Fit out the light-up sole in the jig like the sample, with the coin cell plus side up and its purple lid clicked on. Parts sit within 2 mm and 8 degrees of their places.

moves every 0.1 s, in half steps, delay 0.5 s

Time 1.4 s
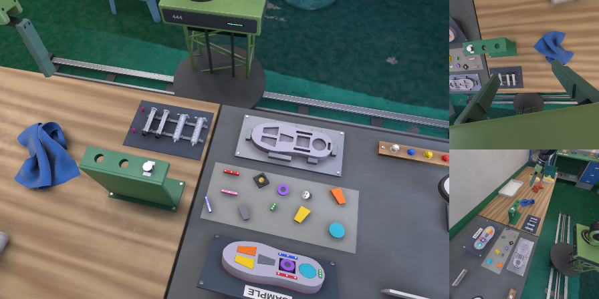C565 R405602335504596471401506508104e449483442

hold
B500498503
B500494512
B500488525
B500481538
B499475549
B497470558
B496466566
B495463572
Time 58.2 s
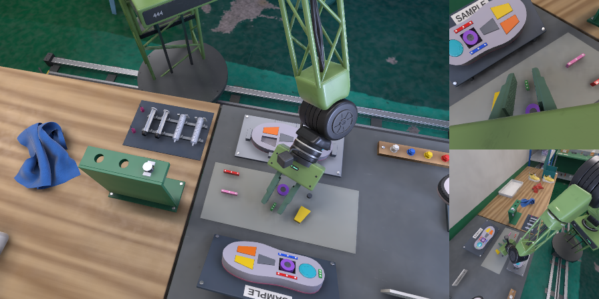C565 R518674289452557433418500558031e510544388

R500500500500500500483
hold
hold
hold
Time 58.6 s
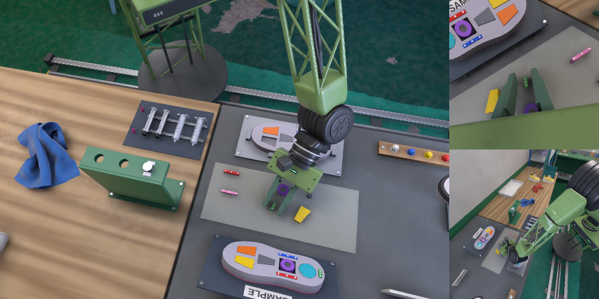C565 R518678289453557433418500557022e511547387

hold
hold
R500484500
R503468503500498500500
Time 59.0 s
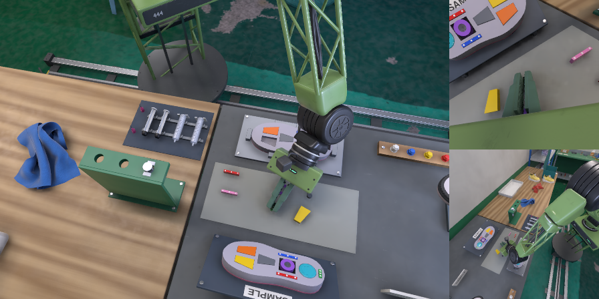C565 R518678289453557433418500557006e511547387

R522460523500496500500
R543468544500492500500
R560474559500486500500
R567478563500482500500
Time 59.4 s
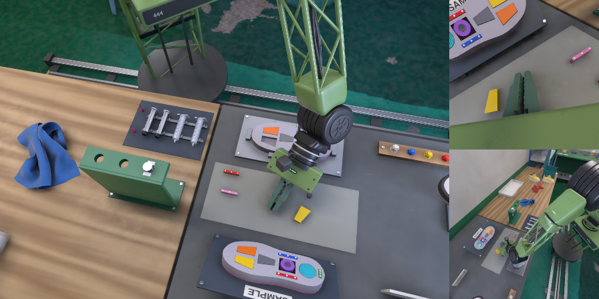C565 R518677289453557433418500557005e511546387

R574486569500480500500
R576492570500478500500
R576498570500478500500
R574502569502478501500
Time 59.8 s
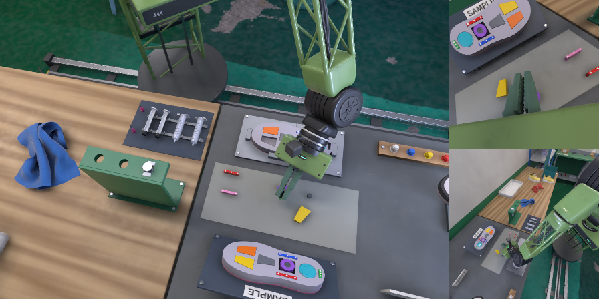C565 R524670296456557430415500553005e512541393

R568504566502478501500
R559506557500480500500
R541510539500486500500
R525508522
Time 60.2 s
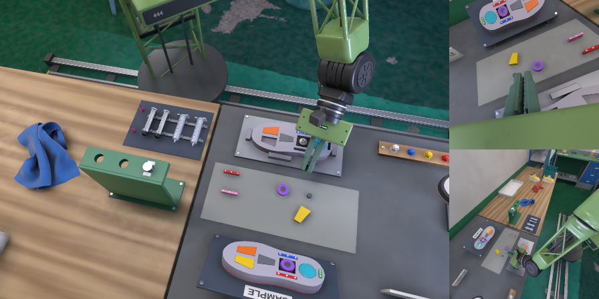C565 R540668310467556424408500540005e519535404

R512506510501498498500
R505504504
R500502500500498500500
R500502500
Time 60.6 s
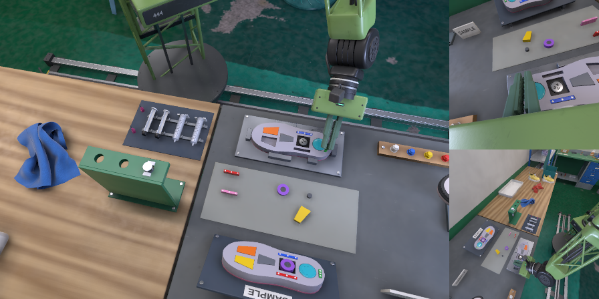C565 R554669323479556420403499525005e525532413

hold
hold
hold
hold
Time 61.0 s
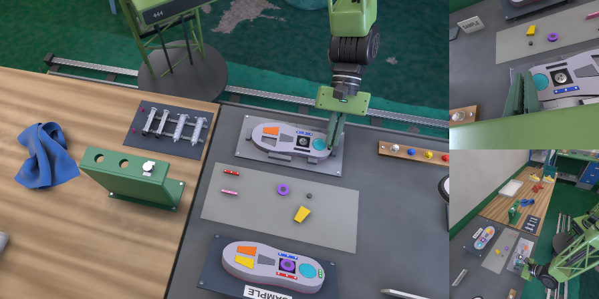C565 R556670325481557420403500523005e528533415

R500504500
R500506500
R500508500
R500506500
R500506500
R500506500
hold
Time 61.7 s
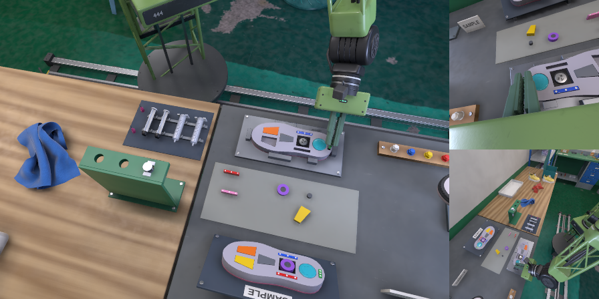C565 R556670325481557420403500523005e528533414

R500500500
hold
hold
R500500500502500501510
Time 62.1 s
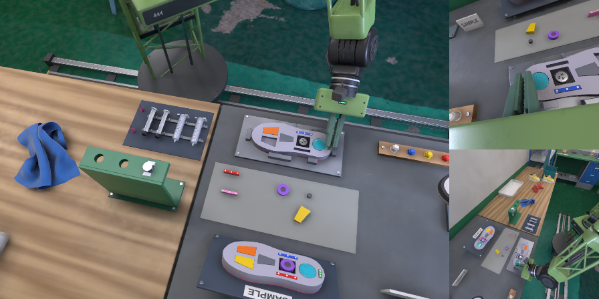C565 R556672325481557420403500523005e528534414

R500500500502500501507
hold
hold
R500494500
R500486500
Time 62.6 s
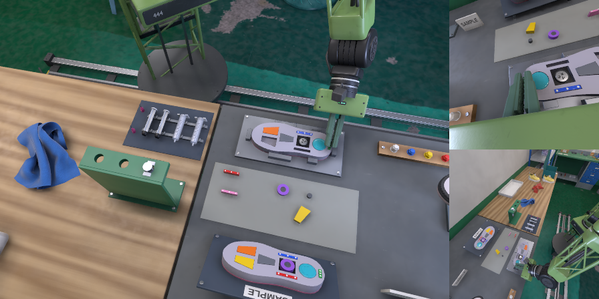C565 R556672325481557420403500523005e528534414

R495482490504498501500
R483488472513492504500
R475496457524484505536
R474502453529478506500
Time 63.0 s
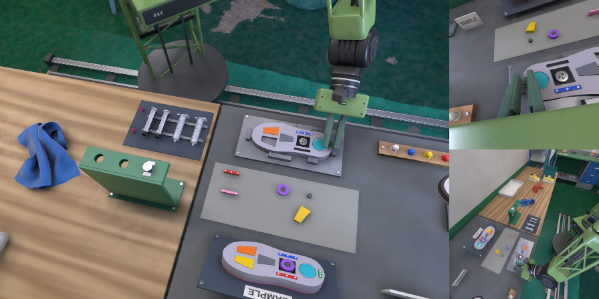C565 R556672325481557420403499523013e528534414

R479502457530470505500
R481504459530466505500
R480502461527464501500
R484504462521464498500
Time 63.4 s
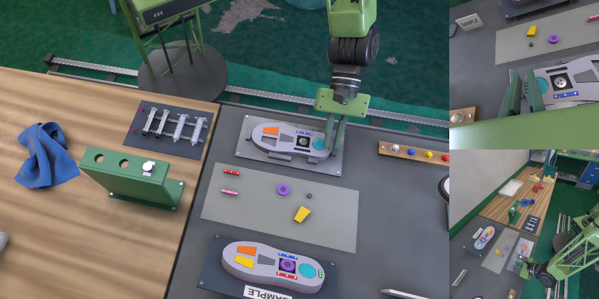C565 R555669323482560422402497520013e524531413

R487502467516464496500
R489502472512468495500
R491502474508470494500
R491500474506470493500
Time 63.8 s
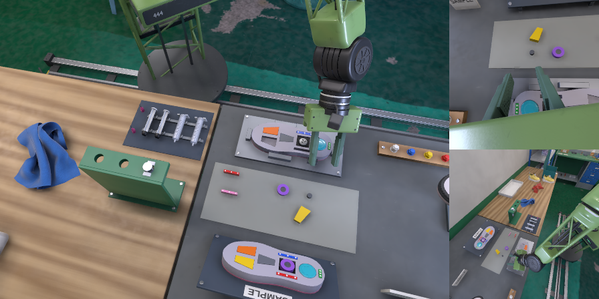C565 R550670313494576435400491499049e512527407

R488500469504464493500
R487500465501462490500
R489502468499466489500
R493500475496470491500
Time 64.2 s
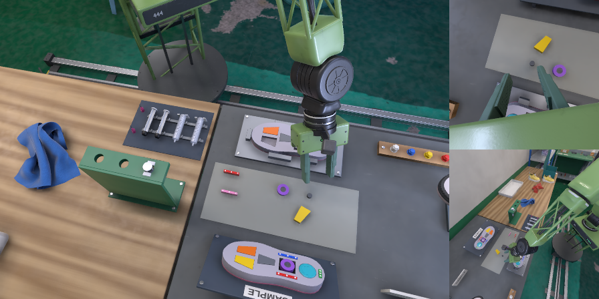C565 R547670306511583446404495473049e501526400

R493498475493472490500
R492500471489470486500
R489500466486466485500
R489502466483466487500
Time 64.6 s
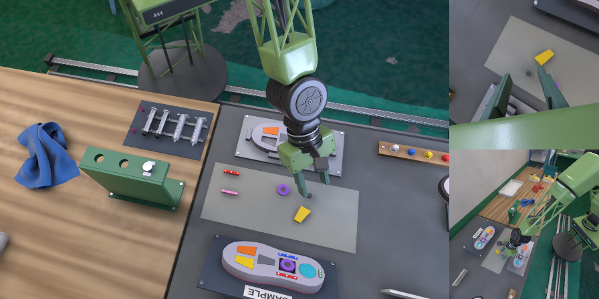C565 R544671300528584453414501449049e492528394

R490504470483470487500
R492506479486480490500
R493502488492490493500
R497502495497496497500
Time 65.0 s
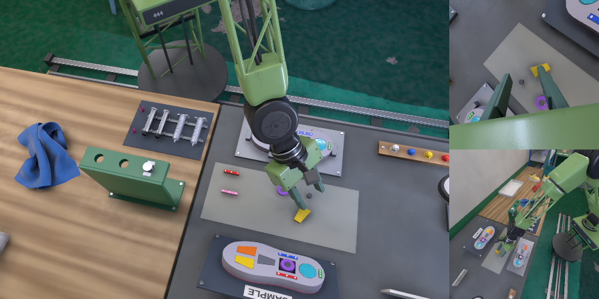C565 R542671294545578457428504431049e485531387

hold
R502502501
hold
hold
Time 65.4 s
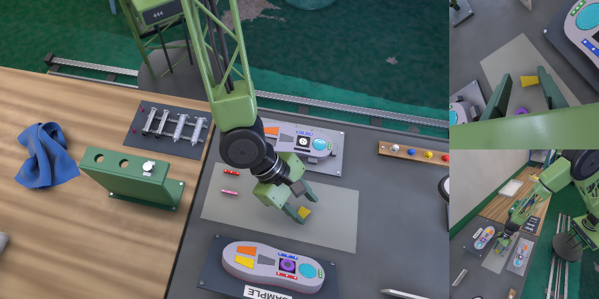C565 R540671288560569460444501417049e478536380

hold
R502512501500498500500
R502524499
R502528499500498500500
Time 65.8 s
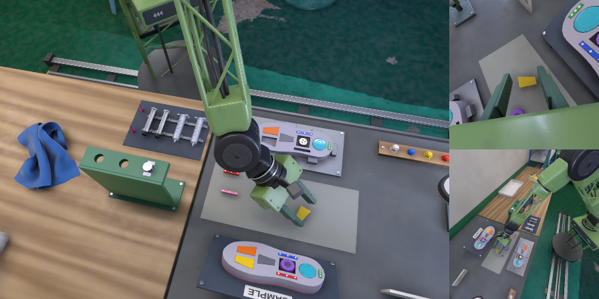C565 R540672287562568460445500416049e478537378

R500522500
R500516500
R500512500
hold
hold
